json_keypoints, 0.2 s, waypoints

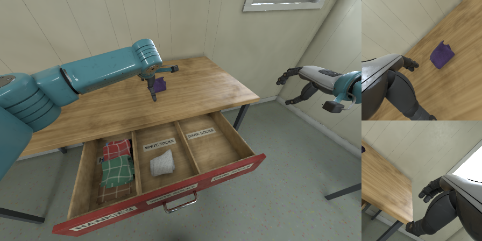R 596 -360 982, 49 8 -87, 85 15 50, 59, tips 15 10 124, 21 84 125, 4 84 125. L 714 136 921, 14 7 -99, -89 -42 -16, 96, tips 14 26 116, 21 -119 118, 4 -120 117. Base. Head 0 45. Camera 211 0 1227, 71 0 -71, 0 -100 0
{"right": {"points": [536.3, -369.8, 1086.3, 561.8, -365.9, 962.6, 629.5, -354.1, 1002.4], "thumb": [14.8, 9.7, 124.3], "index": [21.3, 84.3, 125.4], "middle": [3.9, 83.9, 125.0]}, "left": {"points": [697.0, 127.4, 1039.7, 661.9, 111.4, 912.0, 765.7, 160.0, 930.2], "thumb": [14.3, 25.6, 115.5], "index": [21.3, -119.3, 117.9], "middle": [4.0, -119.9, 117.2]}, "base": [0.0, 0.0, 0.000], "head": [-0.001, 0.784]}

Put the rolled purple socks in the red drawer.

{"right": {"points": [536.3, -369.9, 1086.1, 561.5, -365.9, 962.2, 629.6, -354.1, 1002.3], "thumb": [14.9, 9.4, 124.3], "index": [21.3, 84.5, 125.4], "middle": [4.0, 84.9, 125.0]}, "left": {"points": [718.5, 129.6, 1039.4, 685.6, 112.7, 911.4, 788.5, 162.6, 931.0], "thumb": [14.6, 27.8, 114.1], "index": [21.2, -124.4, 113.4], "middle": [4.0, -121.7, 115.6]}, "base": [0.0, -0.1, 0.000]}
